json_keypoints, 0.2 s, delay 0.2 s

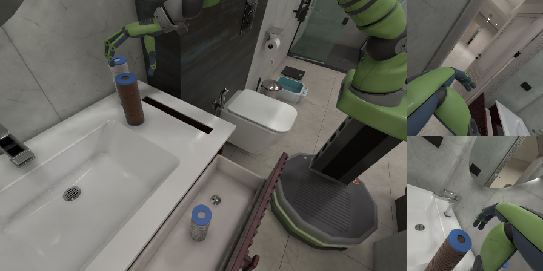R 604 -894 1053, 28 -25 -93, 72 -58 38, 101, tips 15 -17 143, 24 99 144, 6 100 144. L 529 7 1168, 39 -86 -31, -91 -41 -2, 118, tips 15 27 141, 23 -110 144, 6 -110 144. Camera 976 -419 1359, -60 -32 -73, -54 84 7
{"right": {"points": [569.6, -864.3, 1164.0, 560.2, -858.9, 1029.9, 647.4, -929.8, 1076.0], "thumb": [15.0, -17.0, 142.9], "index": [23.6, 99.3, 144.0], "middle": [5.7, 99.7, 144.2]}, "left": {"points": [481.7, 110.3, 1206.2, 465.7, -21.6, 1167.1, 591.8, 34.7, 1169.7], "thumb": [15.1, 27.5, 140.9], "index": [23.2, -110.2, 143.8], "middle": [6.1, -110.3, 143.7]}}

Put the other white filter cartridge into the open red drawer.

{"right": {"points": [536.0, -952.3, 1184.8, 531.5, -948.2, 1050.3, 603.2, -1033.3, 1100.9], "thumb": [14.6, -17.7, 142.8], "index": [23.6, 99.6, 144.0], "middle": [5.6, 99.9, 144.2]}, "left": {"points": [481.8, 110.3, 1205.9, 465.8, -21.6, 1167.0, 591.9, 34.7, 1169.6]}}
